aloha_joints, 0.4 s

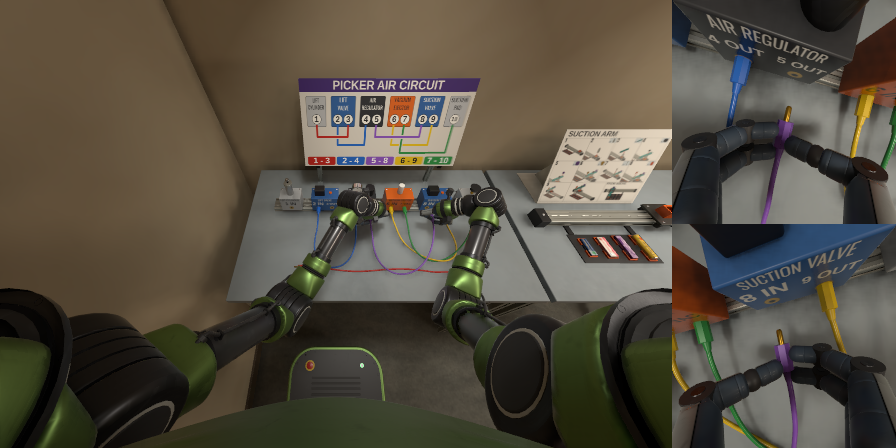R joints 28 22 85 52 -102 79, 620 -378 48, 32 8 -94, -15 -98 -13, 5, tips 0 -9 126, 12 13 132, -12 13 131. L joints -31 24 82 27 -64 122, 618 -138 50, 32 -7 -95, 15 -98 12, 5, tips 0 9 126, 12 -13 132, -12 -14 130. Torso joints 629. Base. Head 0 56. Camera 107 -3 773, 56 0 -83, 0 -100 0
[-0.543, 0.425, 1.428, 0.471, -1.114, 2.121, 0.04, 0.000, 0.009, 0.126, 0.012, -0.013, 0.132, -0.012, -0.014, 0.130, 0.491, 0.387, 1.481, 0.908, -1.779, 1.376, 0.04, 0.000, -0.009, 0.126, 0.012, 0.013, 0.132, -0.012, 0.013, 0.131, 0.629, 0.000, 0.000, 0.000, 0.000, 0.971]

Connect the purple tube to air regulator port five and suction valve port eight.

[-0.525, 0.439, 1.358, 0.529, -1.077, 2.046, 0.00, 0.000, -0.002, 0.120, 0.012, 0.000, 0.124, -0.012, -0.003, 0.124, 0.488, 0.403, 1.414, 0.905, -1.760, 1.323, 0.00, 0.000, 0.003, 0.119, 0.012, -0.001, 0.123, -0.012, 0.001, 0.124, 0.629, 0.000, 0.000, 0.000, 0.000, 0.971]
